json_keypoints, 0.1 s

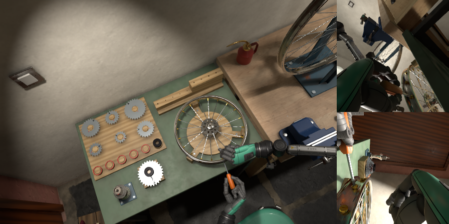R 554 -23 148, 83 36 -42, -25 92 31, 0, tips 21 44 80, 18 46 124, 6 44 75, -10 40 66, -23 39 60. L 442 5 56, 94 -29 20, 31 95 -5, 11, tips 16 -32 124, 24 -58 125, 6 -58 125, -10 -43 56, -22 -41 51. Base. Camera 387 207 1181, 39 -13 -91, -54 -83 -11
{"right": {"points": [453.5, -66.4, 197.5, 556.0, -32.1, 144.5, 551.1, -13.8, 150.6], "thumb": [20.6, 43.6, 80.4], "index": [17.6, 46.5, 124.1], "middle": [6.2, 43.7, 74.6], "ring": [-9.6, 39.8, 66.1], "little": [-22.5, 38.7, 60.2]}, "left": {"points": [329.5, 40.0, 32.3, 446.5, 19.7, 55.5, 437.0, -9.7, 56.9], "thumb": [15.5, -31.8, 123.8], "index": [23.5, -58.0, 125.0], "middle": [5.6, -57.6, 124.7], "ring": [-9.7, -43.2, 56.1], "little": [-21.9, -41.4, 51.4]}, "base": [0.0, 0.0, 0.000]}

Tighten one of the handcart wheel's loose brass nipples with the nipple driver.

{"right": {"points": [453.7, -66.5, 197.4, 556.2, -32.3, 144.3, 551.3, -13.9, 150.4], "thumb": [20.6, 43.7, 79.9], "index": [17.3, 47.2, 124.6], "middle": [6.2, 43.7, 74.5], "ring": [-9.7, 40.0, 66.7], "little": [-22.5, 38.7, 60.1]}, "left": {"points": [329.3, 41.3, 34.1, 443.9, 15.0, 60.3, 439.6, -3.2, 53.2], "thumb": [17.9, -52.1, 116.7], "index": [21.2, -46.7, 120.7], "middle": [5.7, -49.3, 120.9], "ring": [-9.8, -43.4, 56.0], "little": [-21.6, -41.4, 51.4]}, "base": [-0.1, 0.0, 0.000]}
